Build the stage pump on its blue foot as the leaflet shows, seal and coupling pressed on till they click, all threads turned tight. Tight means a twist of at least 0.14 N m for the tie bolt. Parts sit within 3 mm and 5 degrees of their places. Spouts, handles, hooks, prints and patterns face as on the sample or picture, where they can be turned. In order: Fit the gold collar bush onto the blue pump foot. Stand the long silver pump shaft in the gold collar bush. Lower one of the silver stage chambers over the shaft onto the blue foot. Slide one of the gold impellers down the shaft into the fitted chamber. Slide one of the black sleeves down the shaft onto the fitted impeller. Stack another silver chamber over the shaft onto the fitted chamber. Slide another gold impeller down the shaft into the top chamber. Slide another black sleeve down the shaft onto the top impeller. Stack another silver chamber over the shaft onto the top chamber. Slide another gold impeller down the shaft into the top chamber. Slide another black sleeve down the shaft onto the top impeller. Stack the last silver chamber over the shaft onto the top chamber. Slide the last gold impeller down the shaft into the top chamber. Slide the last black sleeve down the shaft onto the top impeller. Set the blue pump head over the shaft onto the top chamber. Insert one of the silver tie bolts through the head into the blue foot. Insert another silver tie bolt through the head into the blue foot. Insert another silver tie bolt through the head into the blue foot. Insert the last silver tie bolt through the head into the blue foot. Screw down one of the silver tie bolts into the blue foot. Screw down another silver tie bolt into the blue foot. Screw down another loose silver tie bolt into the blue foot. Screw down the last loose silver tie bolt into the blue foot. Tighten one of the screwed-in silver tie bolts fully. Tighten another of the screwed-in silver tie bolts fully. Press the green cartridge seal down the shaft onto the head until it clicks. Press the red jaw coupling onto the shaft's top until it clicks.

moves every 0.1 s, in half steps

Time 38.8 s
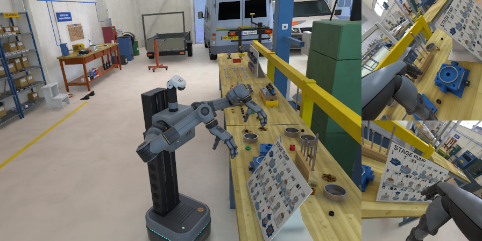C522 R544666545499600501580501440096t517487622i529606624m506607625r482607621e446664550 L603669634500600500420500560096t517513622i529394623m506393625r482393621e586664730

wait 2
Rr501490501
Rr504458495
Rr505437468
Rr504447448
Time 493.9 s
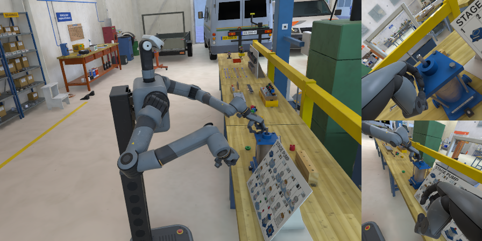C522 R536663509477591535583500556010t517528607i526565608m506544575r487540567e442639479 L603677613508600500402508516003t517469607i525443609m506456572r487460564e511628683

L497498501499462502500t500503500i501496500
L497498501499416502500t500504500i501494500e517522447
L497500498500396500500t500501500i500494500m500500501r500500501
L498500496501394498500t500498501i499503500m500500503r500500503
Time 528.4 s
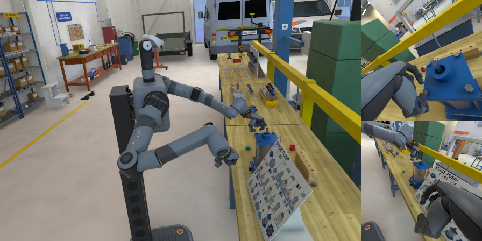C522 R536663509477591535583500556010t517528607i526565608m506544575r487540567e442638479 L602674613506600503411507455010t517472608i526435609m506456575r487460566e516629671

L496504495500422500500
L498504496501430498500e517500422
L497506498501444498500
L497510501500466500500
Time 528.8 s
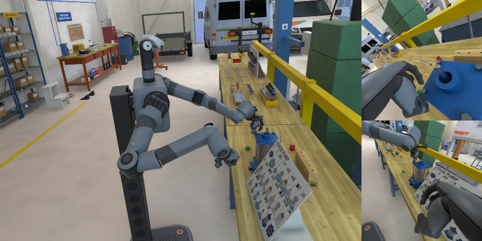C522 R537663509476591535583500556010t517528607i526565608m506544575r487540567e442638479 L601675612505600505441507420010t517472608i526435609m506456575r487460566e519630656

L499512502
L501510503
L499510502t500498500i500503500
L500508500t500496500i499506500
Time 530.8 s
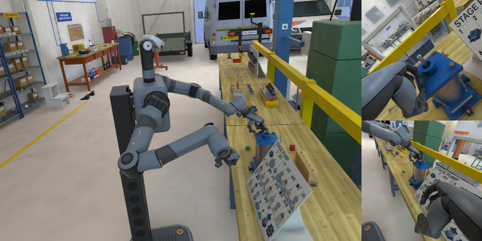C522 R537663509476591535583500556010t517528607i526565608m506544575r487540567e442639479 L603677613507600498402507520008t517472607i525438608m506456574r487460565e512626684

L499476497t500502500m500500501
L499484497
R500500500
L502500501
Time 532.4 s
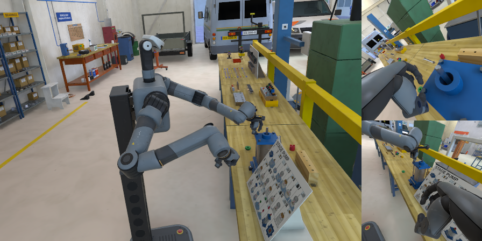C522 R537663509476591535583500556010t517528607i526565608m506544575r487540567e442638479 L601676613504600506446507416009t517472607i526435609m506456575r487460566e520630653

L499512502500500500500
L500510500t500496500i499504500
L502510501
L501506503500502500500i499504500
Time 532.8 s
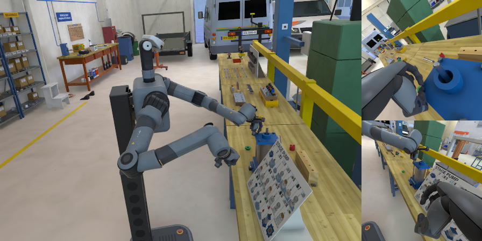C522 R537663509476591535583500556010t517528607i526565608m506544575r487540567e442638479 L601678613504600506445507417005t517469607i525439609m506456575r487460566e519631652

L501502503500504500500t500498500i499505500
L501500503500506500500
L500500500500508500500t500503500i499505500
L500500500500508500500t501498498i500503498
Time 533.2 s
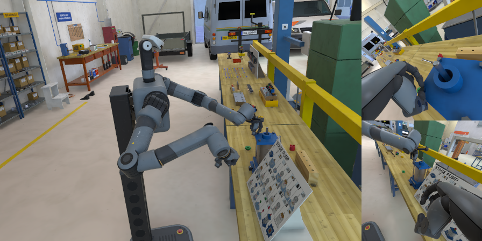C522 R537663509476591535583500556010t517528607i526565608m506544575r487540567e442638479 L601678613505600506441507419003t517469607i525442609m506456575r487460566e519631654

L500500500500506500500t502488494i499511493m500500497r500499498
L500502500500516500500t503483492i499514490r500500497
R498500499 L500500500500536500500t502487494i499512492m500500497e494498545
L500500500500548500500t502485494i499514492m500500497r500500497
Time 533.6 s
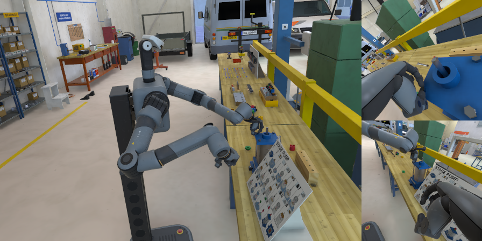C522 R537663509476591535583500556010t517528607i526565608m506544575r487540567e442638479 L602678613506600505428507431002t518468607i525443609m506456572r487460564e518631659

L503500499500552500500t502484493i499515491m500500497r500500497
L503502499500554500500m500500497
L503502499500554500500t501483492i499516490m500500497r500500497e488488556
L502502501499540502500i499517489m500500497r500499498
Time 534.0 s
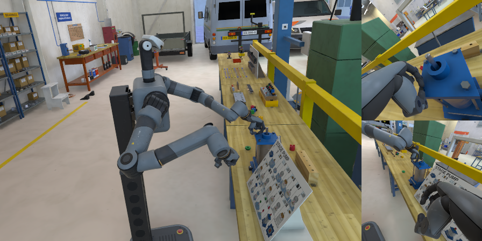C522 R536663509477591535583500556010t517528607i526565608m506544575r487540567e442639479 L602678613507600503407508464001t518467607i525443609m506456568r487460560e516630671

L501502503499520502500t502482491i498518488
hold
Lt503481490i499519487m500499499r500499499
hold
L500500504t501490495i499511494
L500498504t500500499i500501500m500501501r500501501
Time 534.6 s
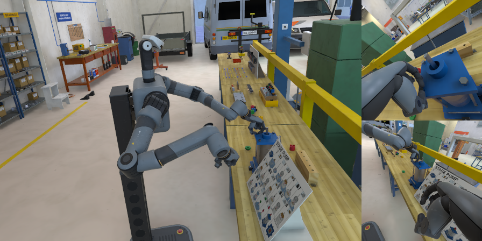C522 R536663509477591535583500556010t517528607i526565608m506544575r487540567e442639479 L602678613507600502405507469001t518467607i525443609m506455566r487458558e515629673

L500494504t500501500i500499500r500501501
L498490503t500502500i500498500
L497484501t500503500i500497499
L498478499t500504500i500496500
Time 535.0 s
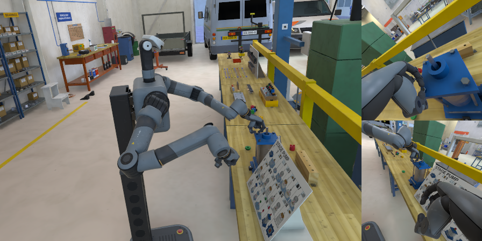C522 R537663509476591535583500556010t517528607i526565608m506544575r487540567e442639479 L602676613506600502405507468003t517468607i525442609m506457567r487459559e515628674

L500478500t500505500i501493500m500500503r500500503
Lt500503501m500500505r500501505
Lm500500506r500501506
L500500500m500500505
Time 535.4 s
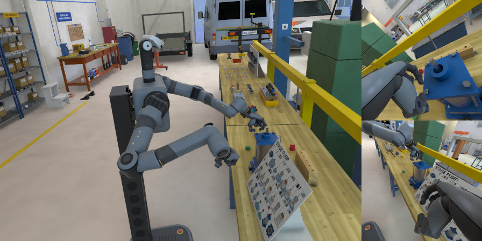C522 R537663509476591535583500556010t517528607i526565608m506544575r487540567e442639479 L602674613507600502405507468010t517472608i526435609m506457571r487460564e516628674

hold
Lr500500501
Lm500499501
L499498497r500500501
hold
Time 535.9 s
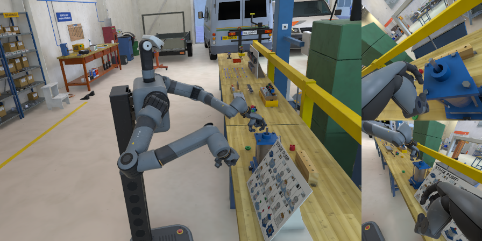C522 R537663509476591535583500556010t517528607i526565608m506544575r487540567e442639479 L602673613506600502405507468011t517473608i526435609m506456575r487460566e516628674

hold
hold
L499502502499472497500i500501500
L497504501499444497500
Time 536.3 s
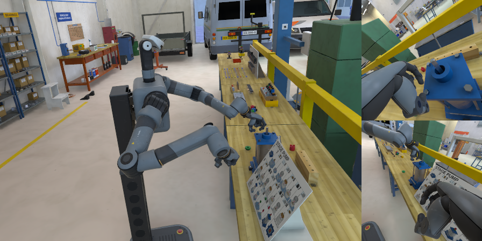C522 R536663509477591535583500556010t517528607i526565608m506544575r487540567e442639479 L602674613507600502411507456011t517473608i526435609m506456575r487460567e516628672

L498504496500432500500e518506429
L499502497502434501500
L499506497503442499500
L498508499501454498500
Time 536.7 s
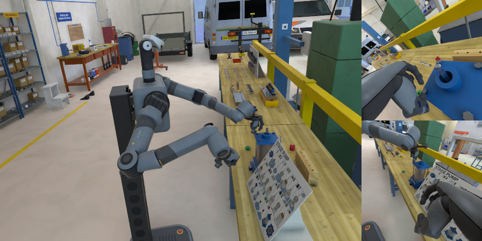C522 R537663509476591535583500556010t517528607i526565608m506544575r487540567e442638479 L601675613505600505436507424010t517473608i526436609m506456575r487460567e519629657

L497510501500472500500
L499510502
L499512502
L500512500t500497500i500503500
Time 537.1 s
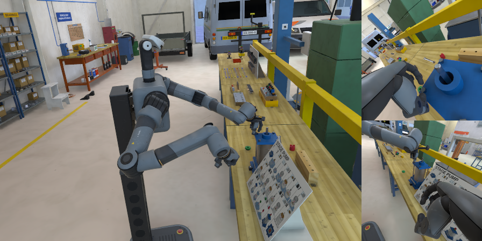C522 R536663509476591535583500556010t517528607i526565608m506544575r487540567e442638479 L601677613505600506446507416010t517472608i526436609m506456575r487460567e520630652

L501510503t500495500i500506500
L502508504
L501506503500504500500i500506499
L500502500500506500500i500506499
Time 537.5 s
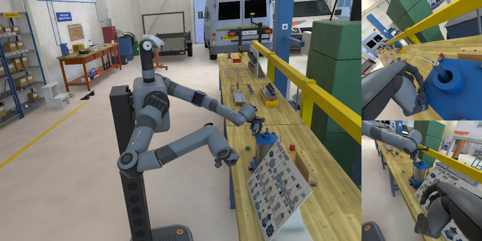C522 R537663509476591535583500556010t517528607i526565608m506544575r487540567e442638479 L601679613505600506444508417003t517468608i525442609m506456575r487460567e519631653

L500500500500508500500t500500499i499504498
L500500500500508500500t501490494i499511493m500500497r500499498
L498500499500506500500t503481489i499518487r500500497
L498500499500510500500t503479488i498520485m500500497
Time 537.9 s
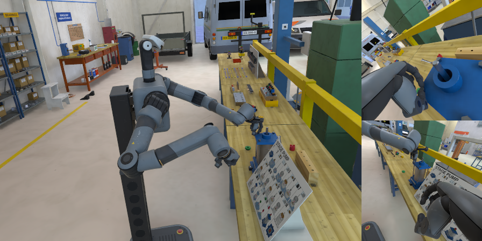C522 R537663509476591535583500556010t517528607i526565608m506544575r487540567e442638479 L602679613505600506440508420002t517468607i525443609m506456572r487460565e519631654

L500500500500526500500t504477487i498522484m500500497r500500497
L500500500500544500500i498523484m500500497r500500497e494496554
L502500501500552500500m500500497r500500497
L502500501500552500500i498523483m500500497r500500497
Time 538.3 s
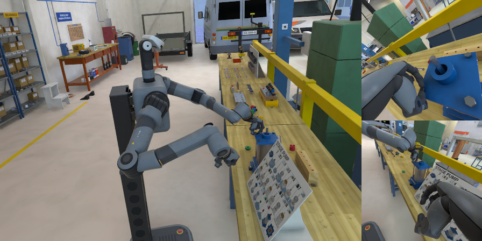C522 R536663509476591535583500556010t517528607i526565608m506544575r487540567e442639479 L602678613507600504419508442001t517468608i525444610m506456569r487460561e518630664

L500502500500552500500
L501502498500550500500m500500497r500499497
L501502498500532500500e493490533
Lm500500497r500499498
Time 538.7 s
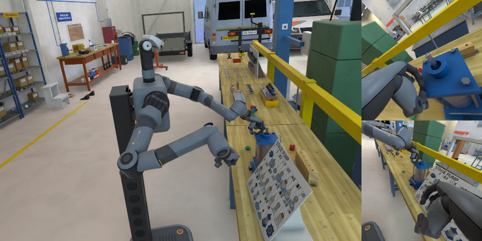C522 R536663509477591535583500556010t517528607i526565608m506544575r487540567e442639479 L602678613508600502406508467002t519468608i525443610m506456566r487459558e515629673

hold
hold
L501500498t501487494i499513492
L501496498t501500500i500501500m500500501
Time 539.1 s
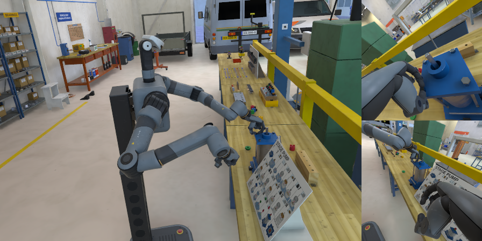C522 R536663509477591535583500556010t517528607i526565608m506544575r487540567e442639479 L602678613508600502406508467002t519468608i525443610m506456564r487459557e515629674

L498492499t500501500i500499500
L497488498t500502500i500498500
L498480499t500503500i500497500
L499476502t500504500i500497500
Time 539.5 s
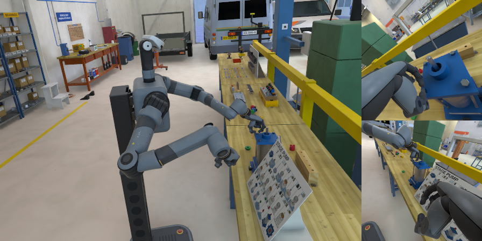C522 R537663509476591535583500556010t517528607i526565608m506544575r487540567e442639479 L602675613508600502406508467005t519470608i525441610m506456565r487459557e516628674

L499482502t500506500i501493499m500501504r500501504
Lt499502500m500500506r500501505
Lm500500506r500502506
Lt498499500m500500506r500500505
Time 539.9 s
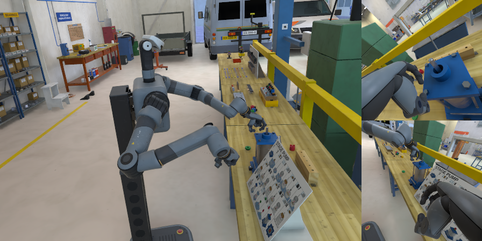C522 R537663509476591535583500556010t517528607i526565608m506544575r487540567e442639479 L602674613508600502406508467011t518473608i526435609m506456571r487460563e516627674

Lr500500504
Lm500500503
L500500500500476500500t500499500i500501500r500500502
L498502499499432502500
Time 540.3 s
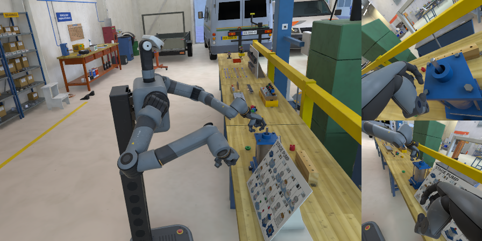C522 R536663509477591535583500556010t517528607i526565608m506544575r487540567e442639479 L602674613507600503411508455010t517472608i526435609m506456575r487460566e516628672

L498506496499416502500e522508411
L499508495502434501500
L499508497503462499500
L497510501
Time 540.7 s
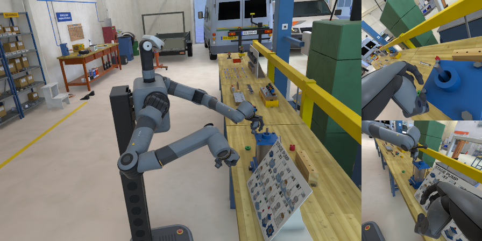C522 R537664508476591535583500556010t517528607i526565608m506544575r487540567e442639479 L602675612505600505437507423010t517472608i526435609m506456575r487460567e520629657

L497512505
L498512503500500500500
L500510500t500496500i499506500
L503510499
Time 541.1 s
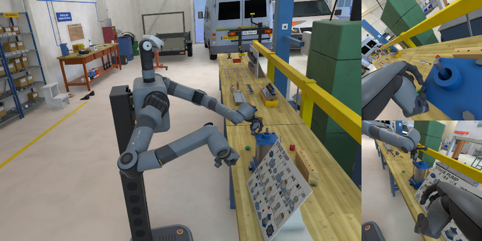C522 R537663509476591535583500556010t517528607i526565608m506544575r487540567e442639479 L601678613505600505437507423007t517470608i525438610m506456575r487460567e519630657

L502508501500502500500
L501502503500504500500t500498499i499506499
L501500503500506500500i500501499
L500500500500508500500t500498500
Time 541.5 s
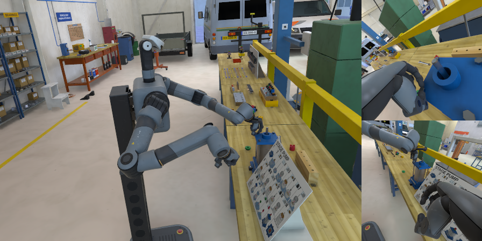C522 R537663509476591535583500556010t517528607i526565608m506544575r487540567e442639479 L602679613505600505434507425002t517468608i525442609m506456575r487460567e519630657

L500500500500508500500t501497498i500504497r500500499
L500500500500506500500t502488494i499514492m500500497r500500497
L500500500500516500500t503481489i498521487
L502500501498536499500t503479487i498521485m500500497r500500497
